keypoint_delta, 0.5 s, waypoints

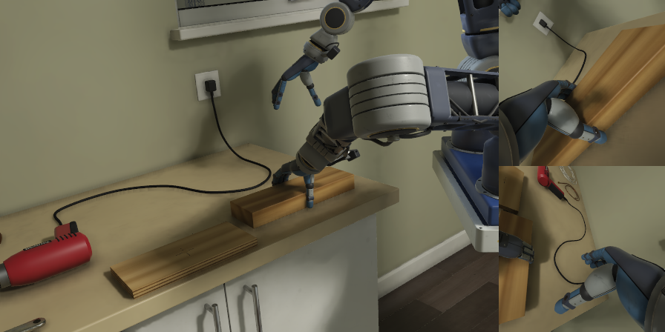R 90 252 1171, 0 100 0, -99 0 17, 81, tips 13 -10 103, 18 89 104, 3 90 105, -11 90 102. L 66 442 1055, -10 98 15, 54 18 -82, 81, tips 12 5 104, 18 -95 99, 4 -92 104, -10 -94 99. Camera 461, -3 32 95, 99 10 0

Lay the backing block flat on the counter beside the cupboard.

R500500500 L500502500501499499501500500t500518492i500486490m500489492r500489492
